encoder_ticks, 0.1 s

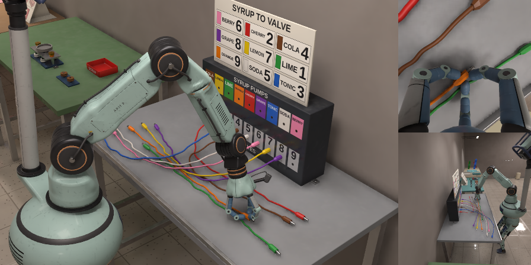R joints 26 39 111 135 -22 -15, 411 -292 7, 2 -34 -94, -86 -49 16, 16, tips 0 -17 133, 14 9 131, -12 8 132. Torso joints 305. Base. Camera -477 -1204 1101, 52 68 -52, 79 -61 0
2342,2487,3310,3580,1803,1882,16,0,-17,133,14,9,131,-12,8,132,305,0,0,2048

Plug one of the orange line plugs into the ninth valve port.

2342,2485,3310,3586,1802,1876,1,0,-13,130,10,6,129,-8,5,129,305,0,0,2048
